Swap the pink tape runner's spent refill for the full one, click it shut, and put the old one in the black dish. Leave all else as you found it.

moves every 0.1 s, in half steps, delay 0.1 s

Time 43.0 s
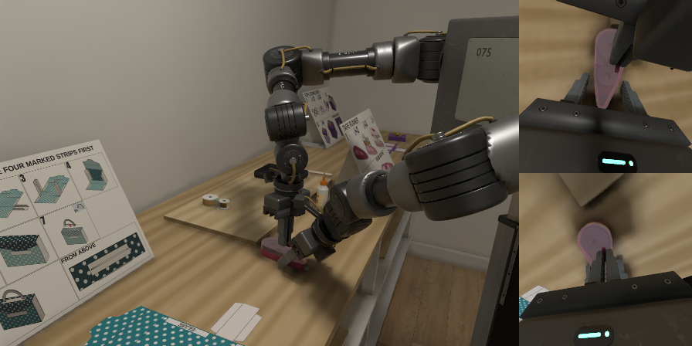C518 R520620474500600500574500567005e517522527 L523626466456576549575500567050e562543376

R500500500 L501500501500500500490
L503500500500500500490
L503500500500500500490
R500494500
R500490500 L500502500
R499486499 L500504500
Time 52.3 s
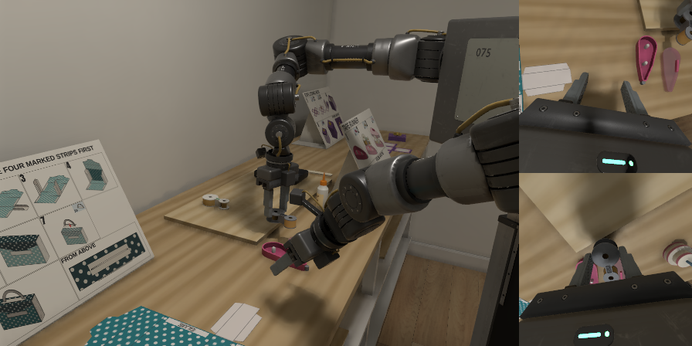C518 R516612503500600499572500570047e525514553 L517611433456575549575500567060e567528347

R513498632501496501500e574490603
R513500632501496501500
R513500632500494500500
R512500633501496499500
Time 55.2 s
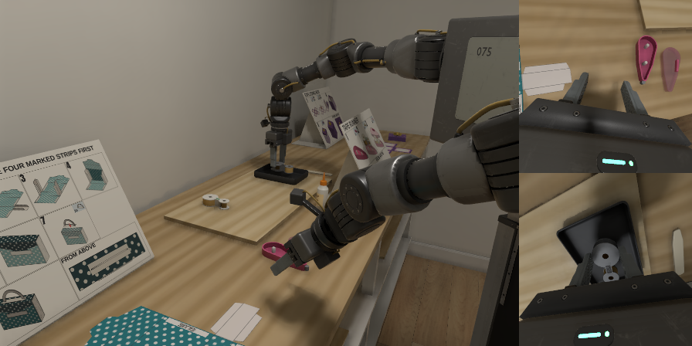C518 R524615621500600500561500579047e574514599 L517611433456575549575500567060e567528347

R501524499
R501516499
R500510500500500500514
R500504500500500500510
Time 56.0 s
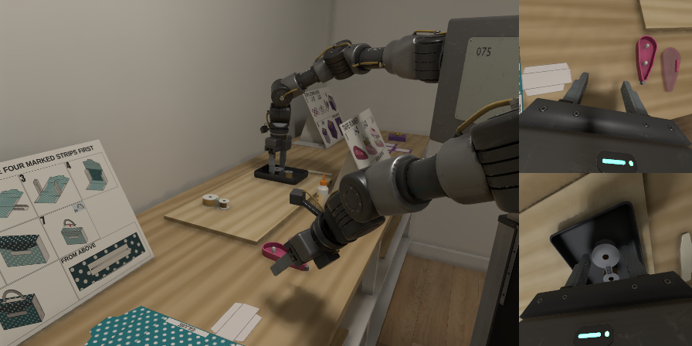C518 R524620621500600500561500579057e571516598 L517611433456575549575500567060e567528347

R499454496500500500507
R482460476500498500500
R461482448
R438498418500496500500
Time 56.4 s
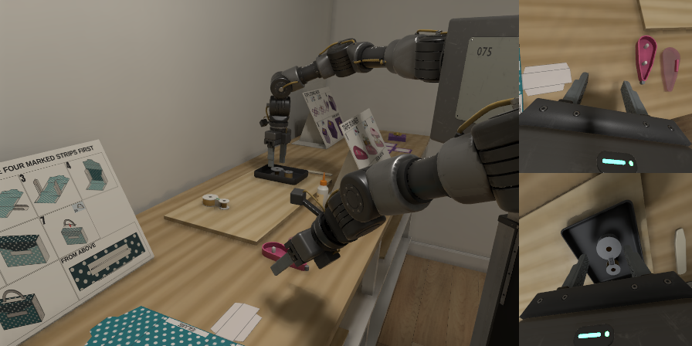C518 R523613619500600500561500579064e573514599 L517611433456575549575500567060e567528347

R424502401500496500500
R417502391500494500500
R420500391
R419500390500496500500e422502450
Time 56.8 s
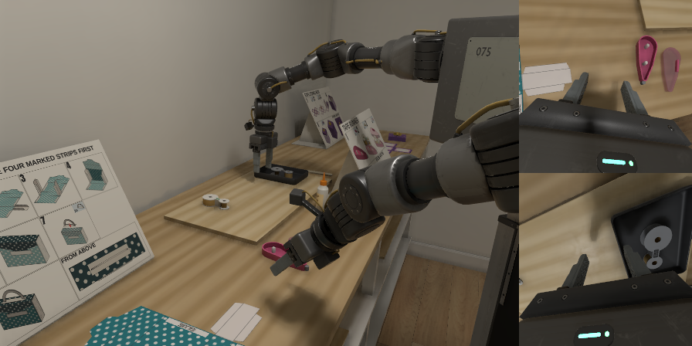C518 R508613598500600500558500581064e563515594 L517611433456575549575500567060e567528347

R419500392500494500500
R416498390
R417500388500496500500
R419500390500496500500
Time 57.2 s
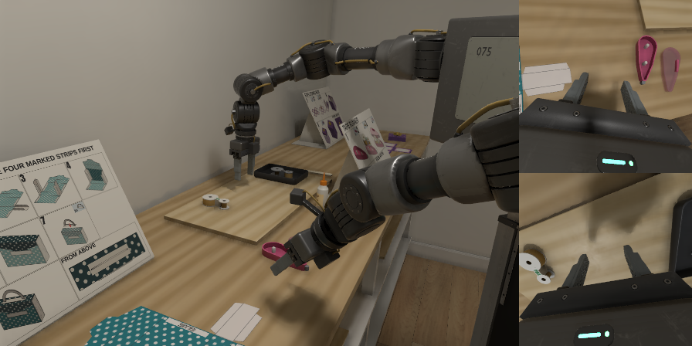C518 R492613576500600500556500583064e548516582 L517611433456575549575500567060e567528347

R421500392500494500500
R423500397
R427500404499496501500
R442500423500496500500
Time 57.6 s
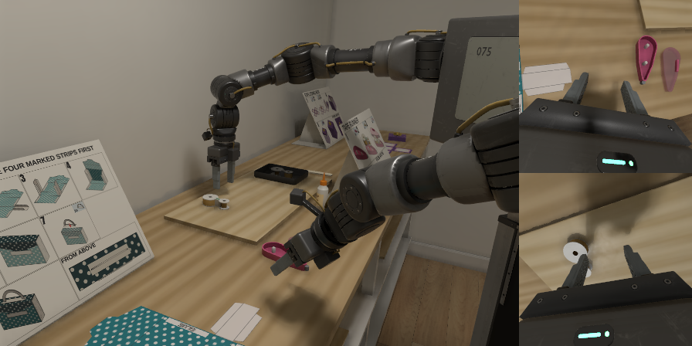C518 R478614557501600500553500585064e533519565 L517611433456575549575500567060e567528347

R457500444501496501500
R477502470
R493504490
hold
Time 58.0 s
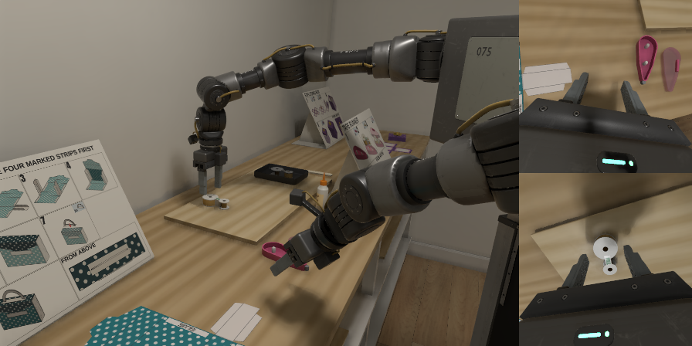C518 R469614545500600500552500586064e525520551 L517611433456575549575500567060e567528347

R501502501
hold
hold
hold
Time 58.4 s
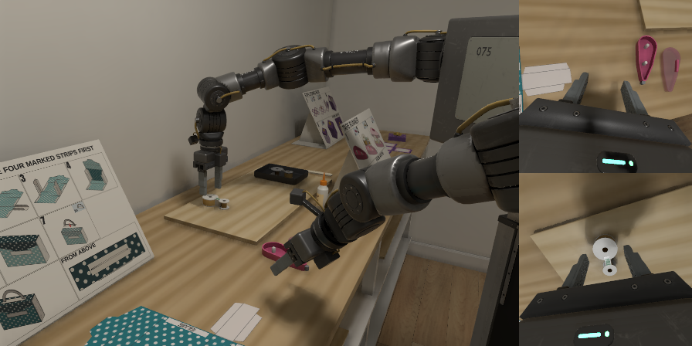C518 R469615545500600500552500586064e525521551 L517611433456575549575500567060e567528347

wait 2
R500514500
R499528499500502500500
R499532499
R499524499
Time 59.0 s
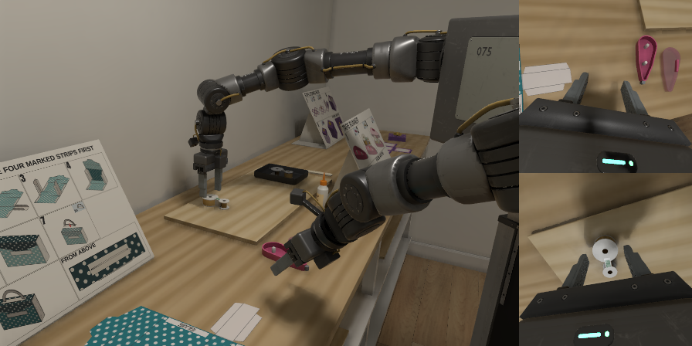C518 R469617545500600500552500586064e525523550 L517611433456575549575500567060e567528347

R500516500
R500510500
hold
hold
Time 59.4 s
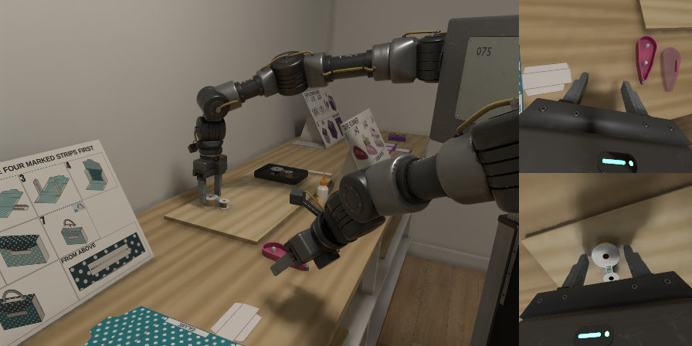C518 R469621545500600500552500585064e524525548 L517611433456575549575500567060e567528347

R500500500
R500500500500502500460
R500500500500502500460
R500500500500500500460
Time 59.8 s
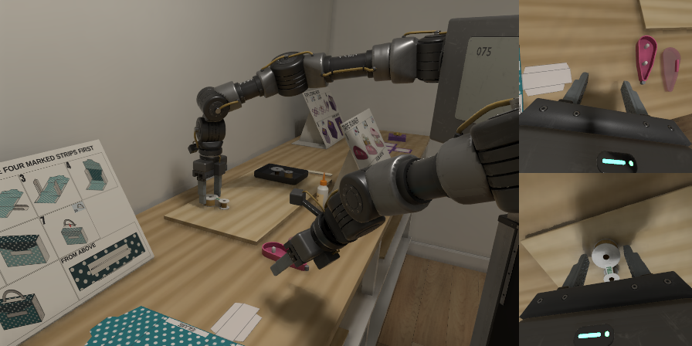C518 R468621545500600500553500585055e524525548 L517611433456575549575500567060e567528347

R501500499500500500460
R501500499500500500490
R500500500500500500490
R500484500500500500490
R500458500
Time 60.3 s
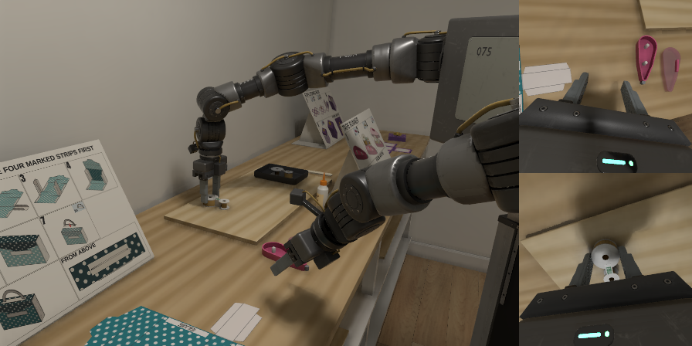C518 R468621545500600500553500585047e524525548 L517611433456575549575500567060e567528347

R500450500
R501466501
R503488500
hold
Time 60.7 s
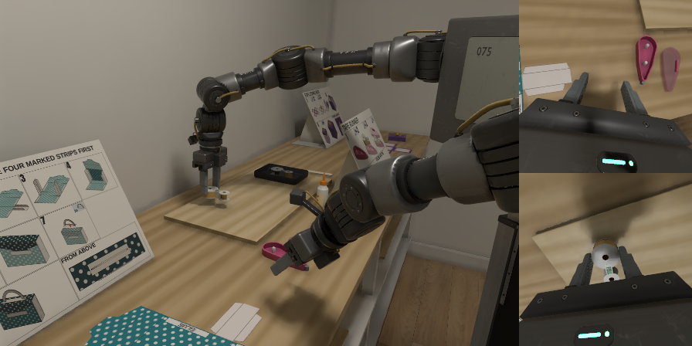C518 R469614545500600500553500585047e525521551 L517611433456575549575500567060e567528347

R499500499
hold
hold
hold
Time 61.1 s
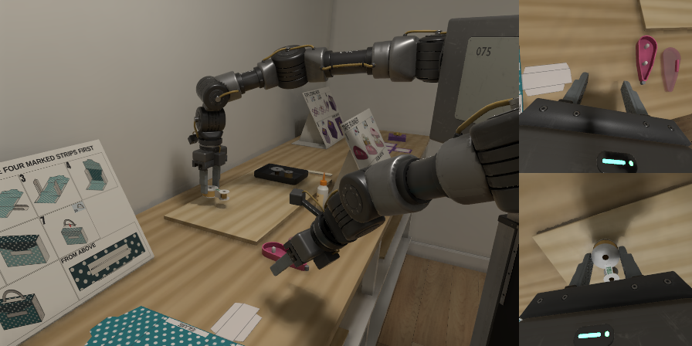C518 R468614545500600500553500585047e525521551 L517611433456575549575500567060e567528347

hold
R517500472500502500500e507488516
R536498443500506500500
R557498412500510500500
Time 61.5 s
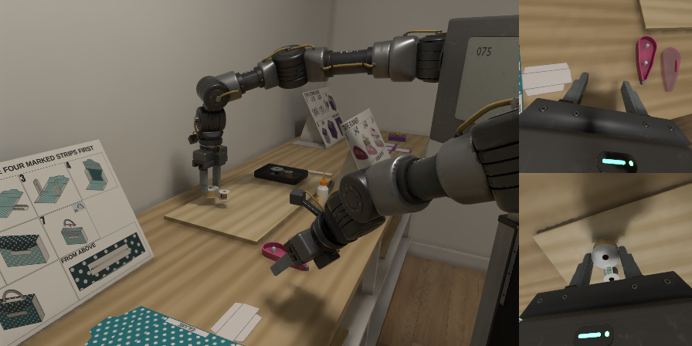C518 R469614544500600500553500585047e525520551 L517611433456575549575500567060e567528347

R567498399500514500500
R574500387497514500500
R574498387497514500500
R574500387499514499500
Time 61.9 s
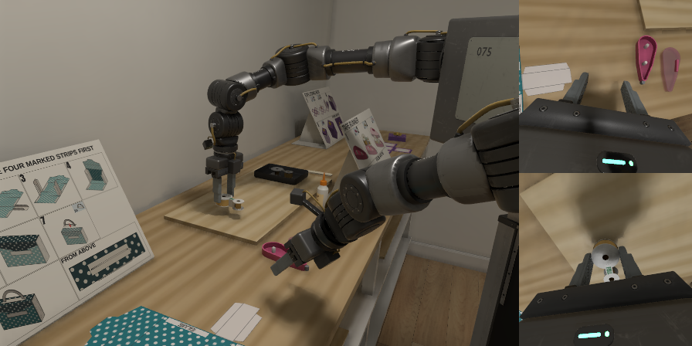C518 R482614524499600500560500580047e527520556 L517611433456575549575500567060e567528347

R576500385499514499500
R574500384499514499500e475496451
R574500384499516499500e470490437
R573498385499516499500e467488426
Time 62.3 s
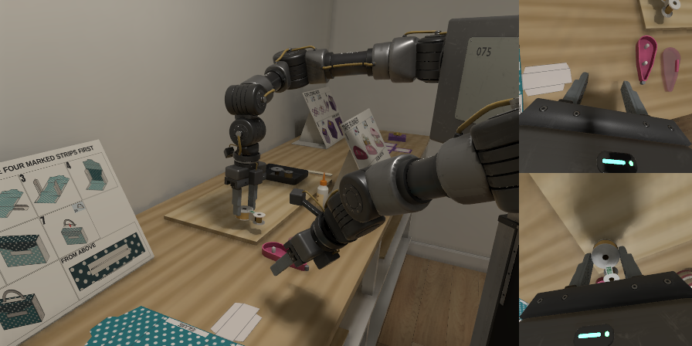C518 R497614502499600500568501574047e525522551 L517611433456575549575500567060e567528347

R571502392499514499500e470494420
R558508411500508500500
R544516436500504500500
R525522465
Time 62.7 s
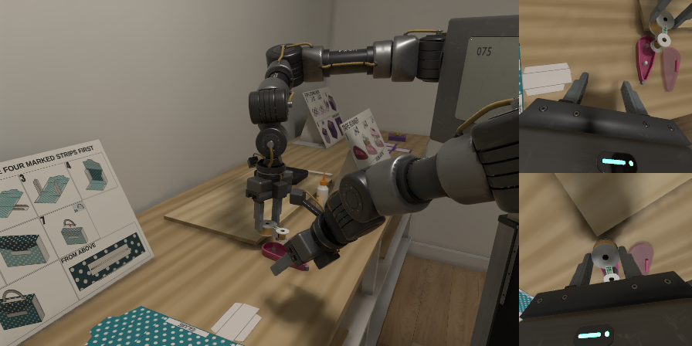C518 R511614482499600500574501567047e519520536 L517611433456575549575500567060e567528347

R507522487
R500516500
R501510501
R500504500500500500500
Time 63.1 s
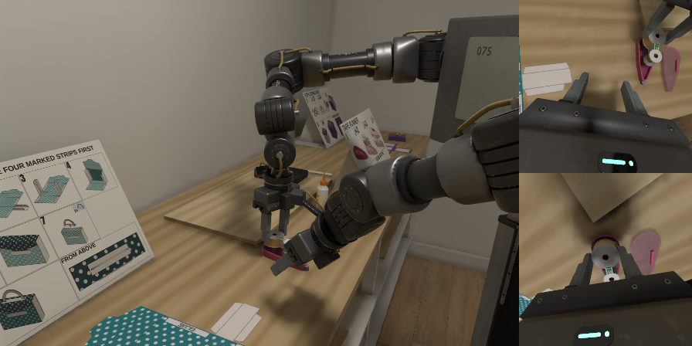C518 R514618477500600500575500567047e519523532 L517611433456575549575500567060e567528347

hold
hold
hold
R500500500
R501506499
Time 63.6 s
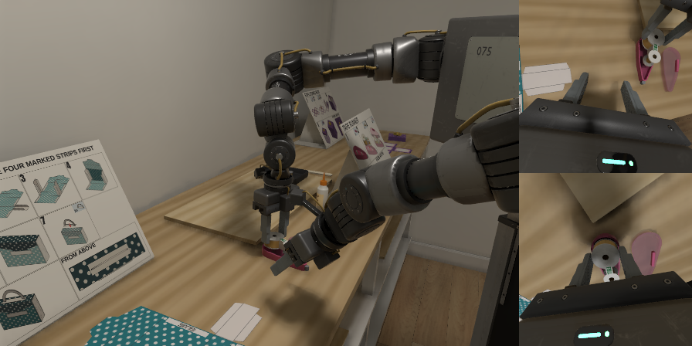C518 R514619477500600500575500567047e519524532 L517611433456575549575500567060e567528347

R501510499500502500500
R500512500
R500512500
R500512500
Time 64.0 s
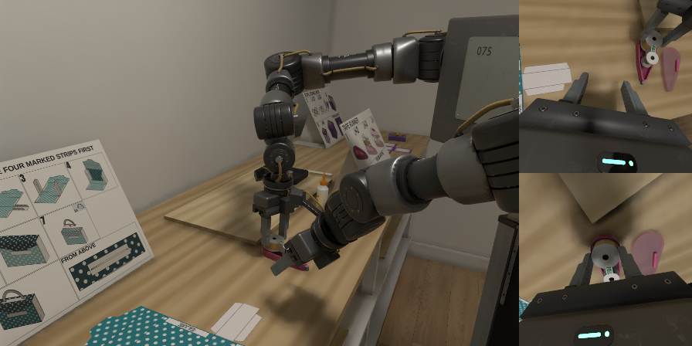C518 R514621477500600500575500566047e519525531 L517611433456575549575500567060e567528347

R500512500
R500512500
R500510500
hold
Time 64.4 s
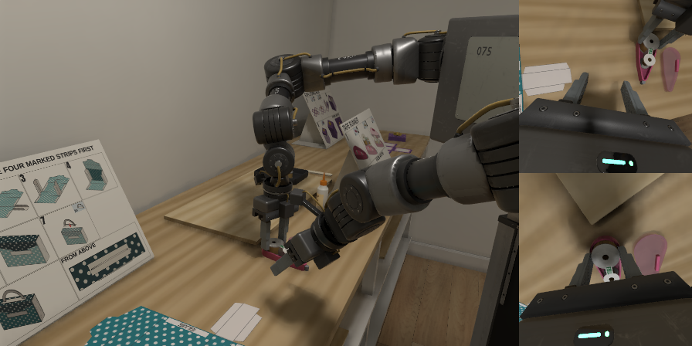C518 R514624477500600500575500566047e519527531 L517611433456575549575500567060e567528347

hold
hold
R503500500500500500514
R503500500500500500511
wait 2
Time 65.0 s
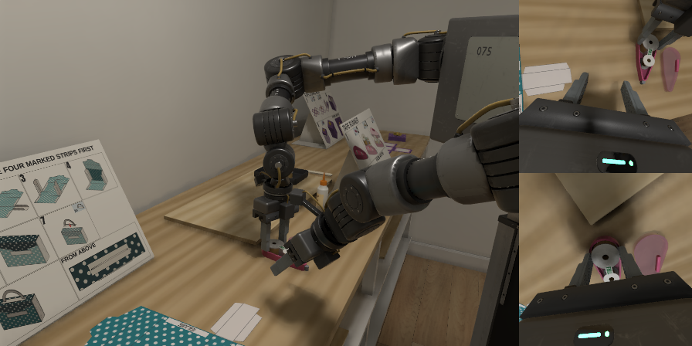C518 R514624477500600500575500566053e519527531 L517611433456575549575500567060e567528347

R500486500
R500464500
R515458505
R544474514
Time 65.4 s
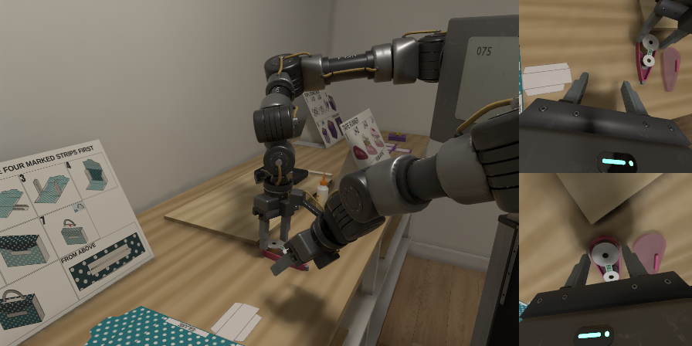C518 R514621477500600500575500566058e519526531 L517611433456575549575500567060e567528347

R573494524500500500466e507500527
R591500531e507500524
R593500530e503490517
R579500524e500490508
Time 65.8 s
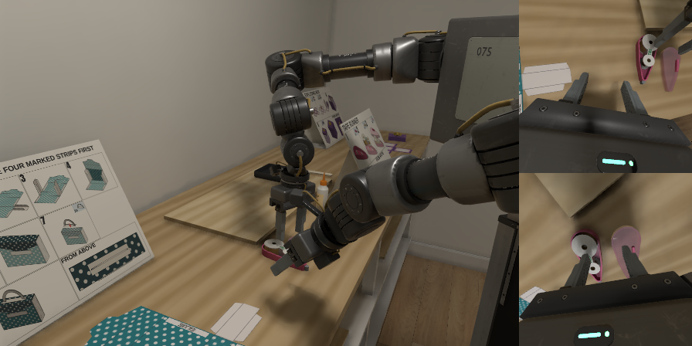C518 R526618481499600500575501566057e520524536 L517611433456575549575500567060e567528347

R551500515e500496503
R527504508e500502500
R507506502
hold
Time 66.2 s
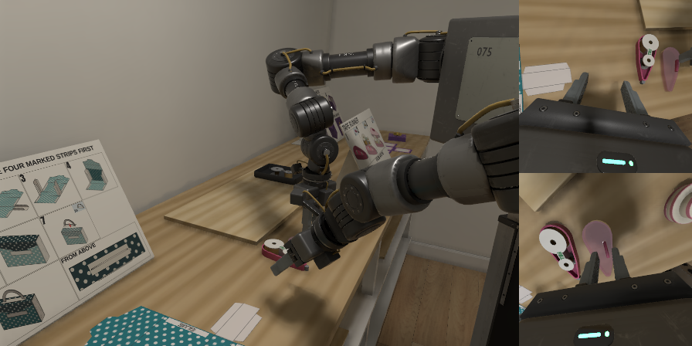C518 R537618485499600500575501566024e520523537 L517611433456575549575500567060e567528347

hold
hold
R500512500
R500524500
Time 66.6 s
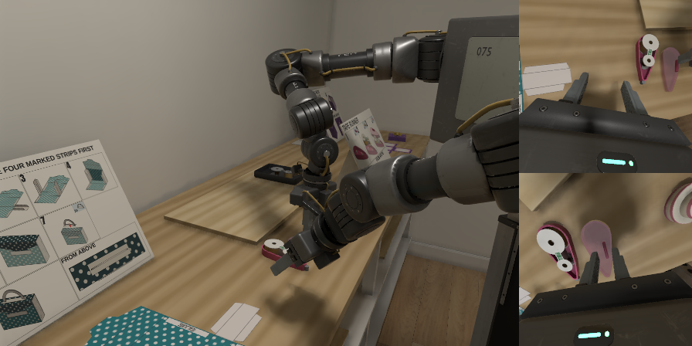C518 R537619485500600500575500566024e520523537 L517611433456575549575500567060e567528347

R500528500
R499524499
R499516499
R500510500
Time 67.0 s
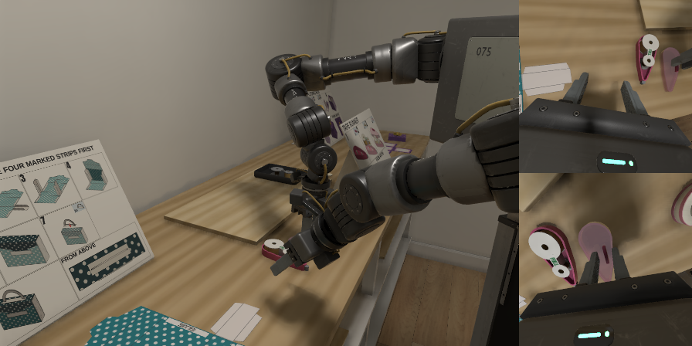C518 R537624485500600500575500566024e520527537 L517611433456575549575500567060e567528347

hold
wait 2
R501500499500500500476
hold
hold
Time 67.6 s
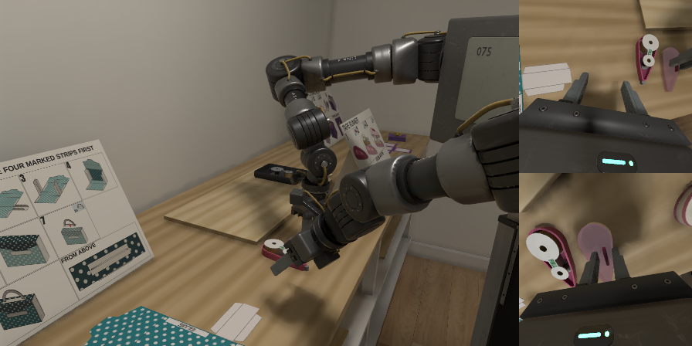C518 R537625485500600500575500566024e521528537 L517611433456575549575500567060e567528347

hold
hold
hold
R500486500
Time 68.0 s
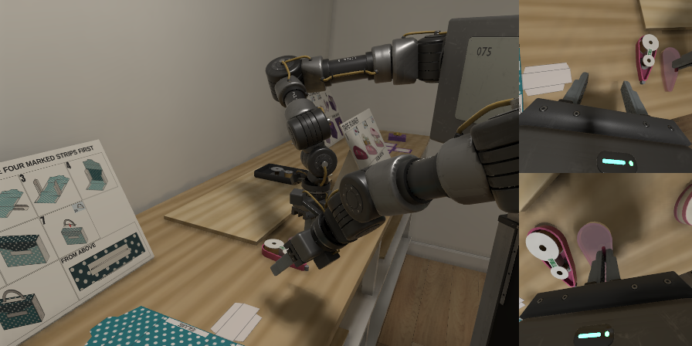C518 R537625485500600500575500566005e521528536 L517611433456575549575500567060e567528347

R500462500
R489448494
R471456481
R450474468
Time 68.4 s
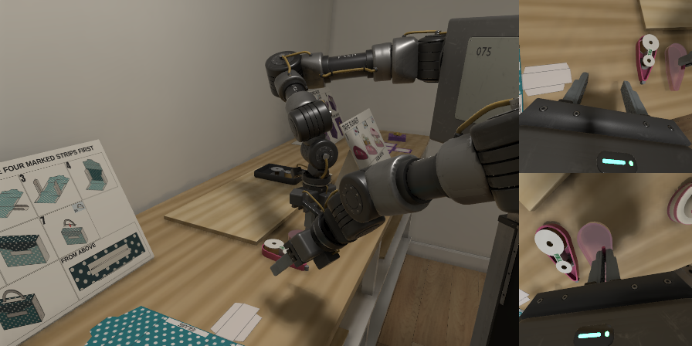C518 R537619485499600500575501566005e520524537 L517611433456575549575500567060e567528347

R433490459e489482466
R430500459e489486463
R440502464500498500500
R462504475
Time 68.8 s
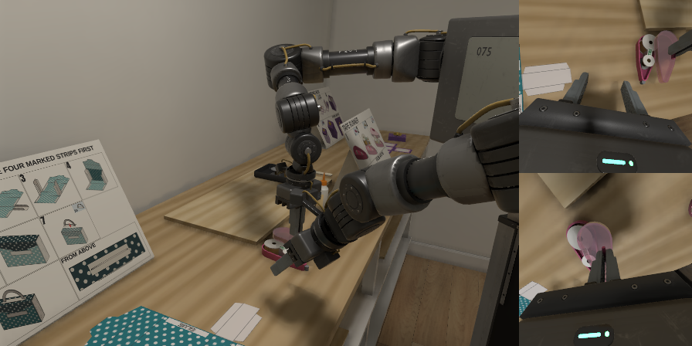C518 R527616478500600500575500566005e518520531 L517611433456575549575500567060e567528347

R482502487
R497504497
hold
R501502501
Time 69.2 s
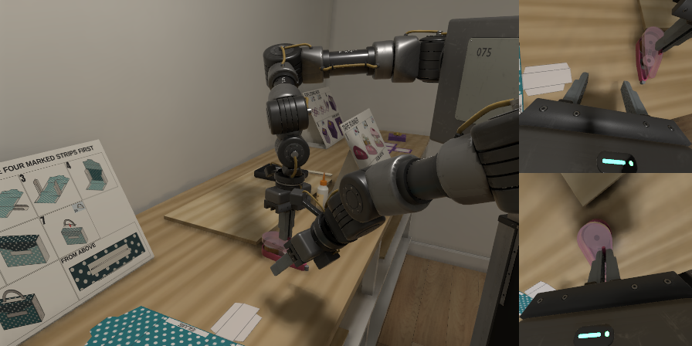C518 R520617474500600500574500567005e517520528 L517611433456575549575500567060e567528347

hold
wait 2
R500502500
R500506500
R500508500
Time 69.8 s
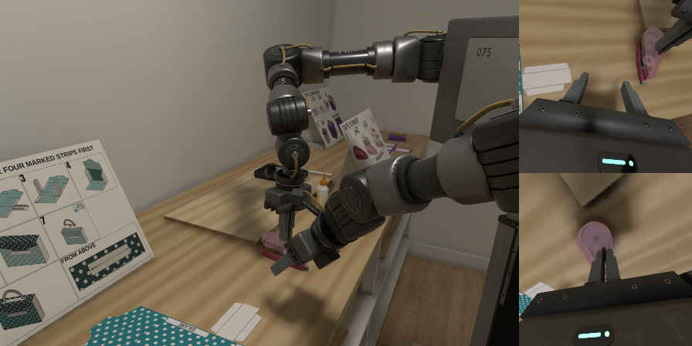C518 R520617474500600500575500567005e517520528 L517611433456575549575500567060e567528347

R500510500
R500510500
R500510500
R500510500
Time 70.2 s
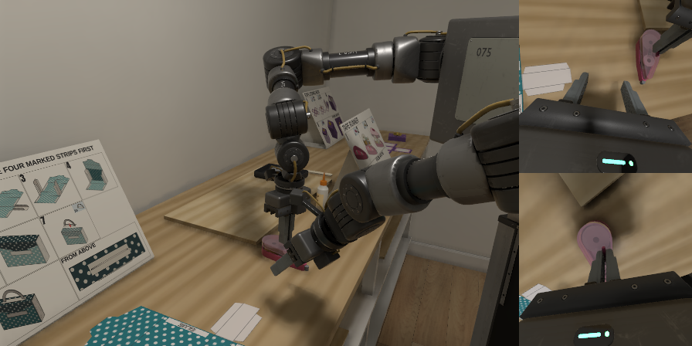C518 R520619474500600500574500567005e518522528 L517611433456575549575500567060e567528347

R500510500
R501510501
R501510501
hold
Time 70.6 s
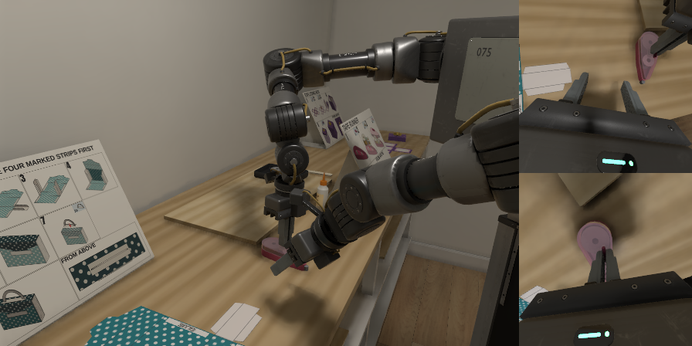C518 R520621474500600500574500567005e518523527 L517611433456575549575500567060e567528347

R501504501
R500500500
hold
hold
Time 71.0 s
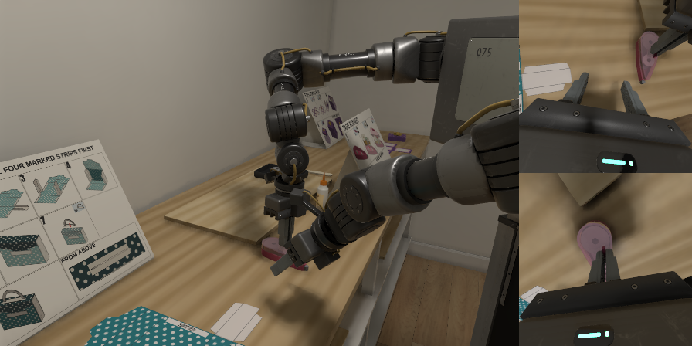C518 R520621474500600500574500567005e518523528 L517611433456575549575500567060e567528347

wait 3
R501496501
R501492501
R500492500
hold
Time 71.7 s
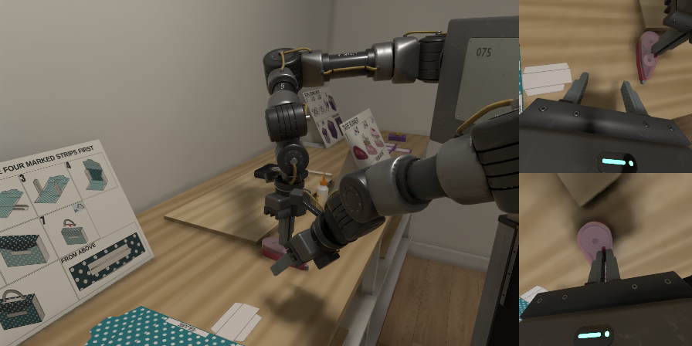C518 R520620474500600500574500567005e518523528 L517611433456575549575500567060e567528347

hold
R500498500
hold
R500484500
R501462499
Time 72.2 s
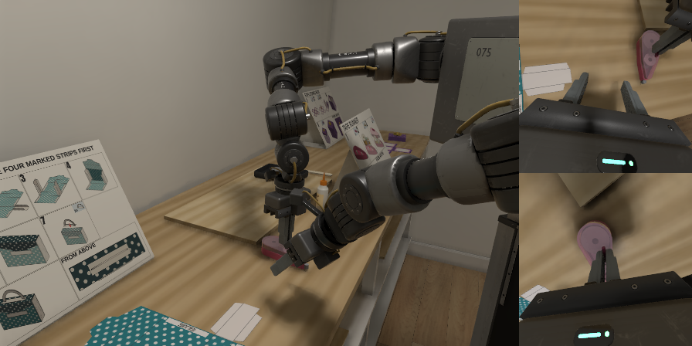C518 R520620474500600500574500567005e518522528 L517611433456575549575500567060e567528347

R503446514500496500500
R506448541500486500500
R507462574500466500500
R510482596500440500500
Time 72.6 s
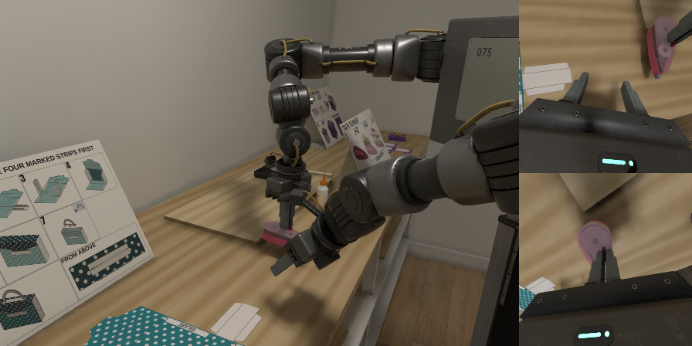C518 R521611477500600500572500569005e518517532 L517611433456575549575500567060e567528347

R512496608501424499500
R512500611501416499500e543486600
R511500609501416501500e552488603
R512500608501416501500e559490602
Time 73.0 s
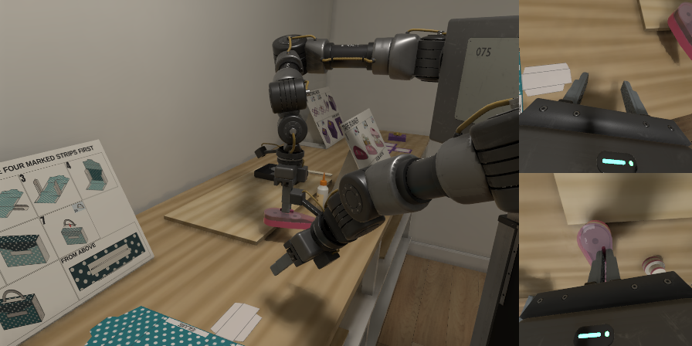C518 R522609500500600500526500597005e525513552 L517611433456575549575500567060e567528347

R512500611501416501500e566494597
R511498609501416499500e572490592
R512500611501418499500e576496588 Le500502500
R512498611503416500500e583498584
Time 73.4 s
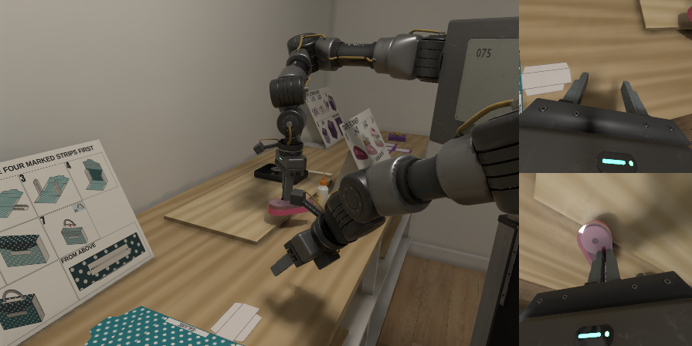C518 R524609519500600500476500597005e537512571 L517611433456575549575500567060e567529347

R516500606501422501500e585500577
R522500604501430501500
R526500600500444500500
R531500595501460499500
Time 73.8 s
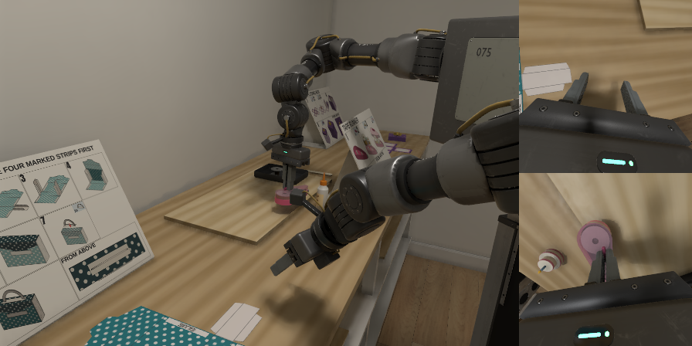C518 R528609543500600500427500568005e553512587 L517611433456575549575500567060e567528347

R535500594501470499500
R537498590501474501500
R535504583501480501500
R531514570500488500500
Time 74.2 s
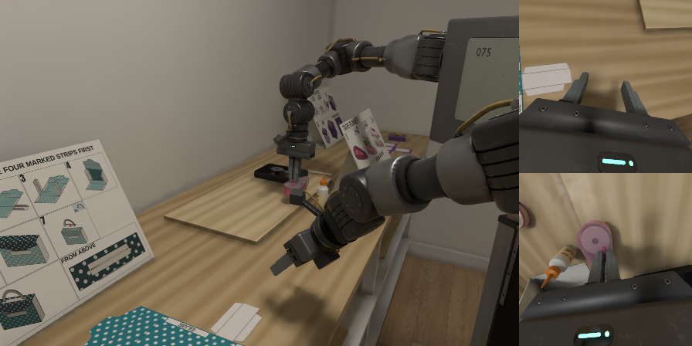C518 R534609561500600500414500551005e572513598 L517611433456575549575500567060e567528347

R522522548501494499500
R509528524
R503526506
R501522499
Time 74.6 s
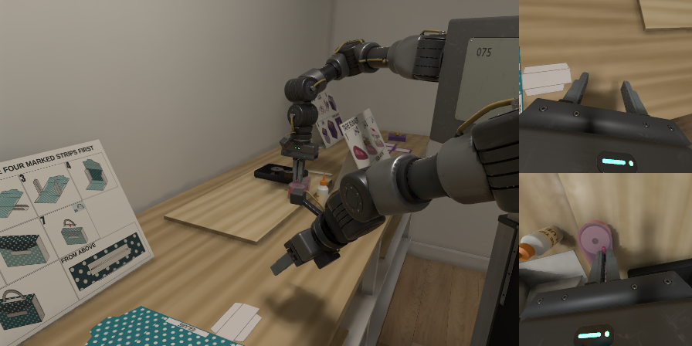C518 R538614570500600500412500548005e580514601 L517611433456575549575500567060e567528347

R500514497
R500510500
hold
R500502500
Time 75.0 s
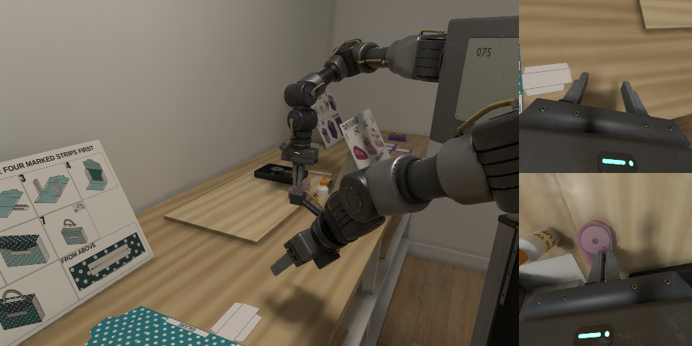C518 R538617570500600500412500548005e578514601 L517611433456575549575500567060e567528347

hold
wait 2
R500500500500500500519
hold
hold
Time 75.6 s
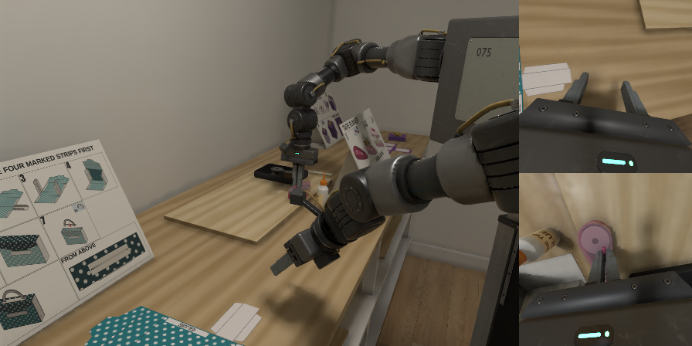C518 R538617570500600500412500548005e578514601 L517611433456575549575500567060e567528347

hold
R501494499
R501476499
R497454500500500500536
